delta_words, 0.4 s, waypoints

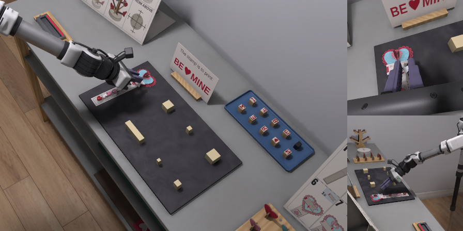R -32 973 816, 60 69 40, 55 -1 -83, 13. Base. Camera 1040, 7 82 57, 100 -9 0

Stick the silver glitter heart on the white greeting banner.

R left 4 down 6 away 12 tipaway 0 close 3 B500500500
